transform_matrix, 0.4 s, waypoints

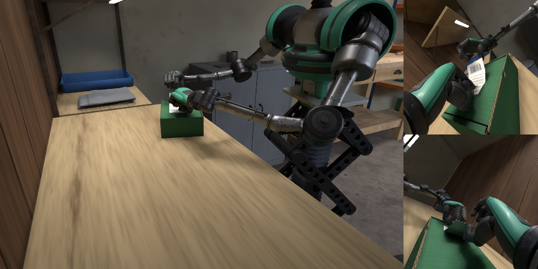R 537 -116 975, 13 86 -48, 17 46 87, 11, tips 18 28 106, 18 66 108, 7 43 74, -10 40 66, -22 39 60. L 536 -56 924, 26 -58 -77, -32 71 -63, 0, tips 21 -44 80, 17 -48 125, 6 -44 74, -10 -40 66, -22 -38 60. Base. Camera 643 911 1241, -18 -90 -40, -98 20 -1
right matrix: -0.976 0.172 0.133 0.537 0.199 0.462 0.864 -0.116 0.088 0.870 -0.485 0.975; gripper: 0.011; thumb: 0.018 0.028 0.106; index: 0.018 0.066 0.108; middle: 0.007 0.043 0.074; ring: -0.010 0.040 0.066; little: -0.022 0.039 0.060
left matrix: -0.913 -0.317 0.259 0.536 -0.409 0.707 -0.577 -0.056 0.000 -0.632 -0.775 0.924; gripper: 0.000; thumb: 0.021 -0.044 0.080; index: 0.017 -0.048 0.125; middle: 0.006 -0.044 0.074; ring: -0.010 -0.040 0.066; little: -0.022 -0.038 0.060
base: 0.000 0.000 0.000

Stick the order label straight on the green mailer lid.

right matrix: -0.976 0.173 0.131 0.538 0.198 0.461 0.865 -0.120 0.089 0.870 -0.485 0.978; thumb: 0.017 0.028 0.106; index: 0.018 0.065 0.108; little: -0.021 0.039 0.060
left matrix: -0.913 -0.322 0.250 0.537 -0.407 0.716 -0.567 -0.057 0.004 -0.620 -0.785 0.912; thumb: 0.021 -0.044 0.081; index: 0.018 -0.043 0.123; ring: -0.010 -0.040 0.067
